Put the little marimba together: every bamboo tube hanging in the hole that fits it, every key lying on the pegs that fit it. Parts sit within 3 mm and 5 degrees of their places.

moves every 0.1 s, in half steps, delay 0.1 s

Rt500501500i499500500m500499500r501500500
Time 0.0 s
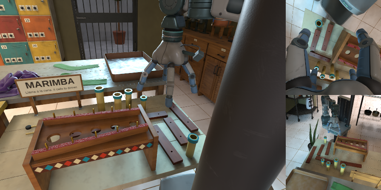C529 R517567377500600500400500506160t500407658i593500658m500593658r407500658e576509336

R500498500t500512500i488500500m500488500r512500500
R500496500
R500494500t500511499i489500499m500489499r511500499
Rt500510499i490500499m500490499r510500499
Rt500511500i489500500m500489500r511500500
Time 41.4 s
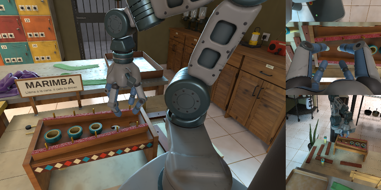C529 R484581368500600500411500546058t500461658i538500657m500538657r461500658e545492341

R605522511e571498467
R607522510e560496458
R608522512e549494452
R606524512e542492447
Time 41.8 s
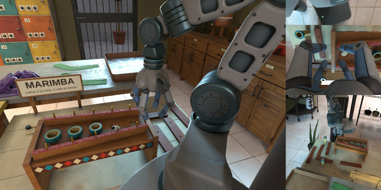C529 R506586370500600500411500545058t500461658i538500657m500538657r461500658e560491334

R605524511500502500500e530496445
R605526511e519494450
R603530511e506492460
R601538510e498492475
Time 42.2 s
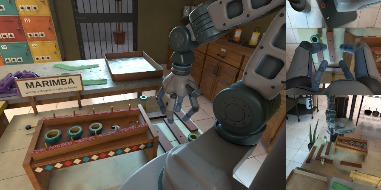C529 R528591372499600500411500546058t500461658i538500657m500538657r461500658e566490323

R594546511
R578558507
R557564505e490504531
R530560504
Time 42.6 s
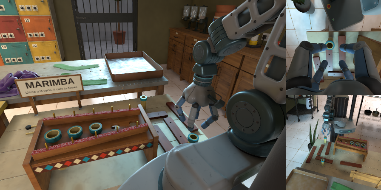C529 R546602374499600499411500546058t500461658i538500657m500538657r461500658e564489322

R512546501
R501526502
hold
hold
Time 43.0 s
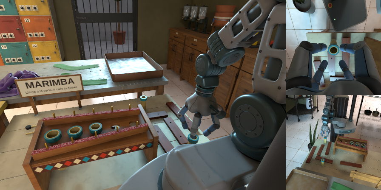C529 R549610374500600500411500546058t500461658i538500657m500538657r461500658e562490329

hold
hold
R500522500
R498542501
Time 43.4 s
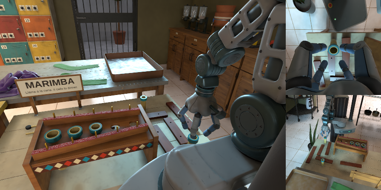C529 R549610374500600500411500546058t500461658i538500657m500538657r461500658e562490329

R498546501e489514540
R500534500e492512527
R501522497e496510515
R500514500
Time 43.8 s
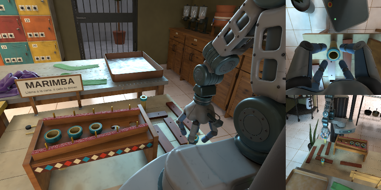C529 R549619374500600500411500546058t500461658i538500657m500538657r461500658e560492337

hold
hold
hold
Rt500512500i489500500m500489500r512500500
hold
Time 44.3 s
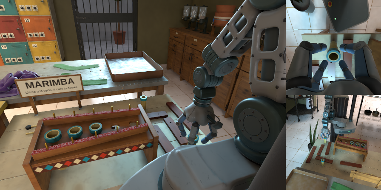C529 R549620374500600500411500546057t500461658i538500657m500538657r462500658e559493339

Rt500505500i493500500m500493501r507500500
Rt500504498i493500498m500494498r507500498
Rt500508496i488500495m500488495r512500495
Rt500513495i481500492m500482492r519500492
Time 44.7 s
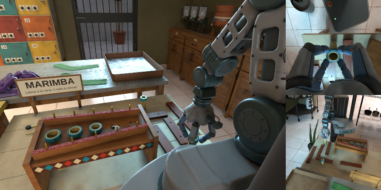C529 R549620374500600500411500546039t500471657i529500657m500529657r471500658e559493338

R500490500r518500492
R500474500r518500492
R500450500
R500428500
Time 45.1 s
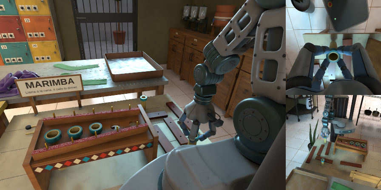C529 R549616374500600500411500546037t500472657i528500657m500528657r472500657e560492336

R498410501
R496400500
R491394500500502500500
R482392499500504500500e517496444
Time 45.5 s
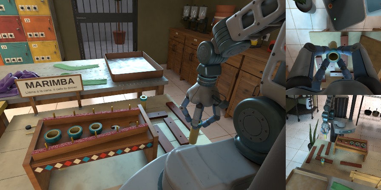C529 R548598374500600501411500547037t500472657i528500657m500528657r472500657e565490320

R467398499498506501500e513496464
R448406497497508499500e509498485
R431418498497510499500
R416430498498510501500
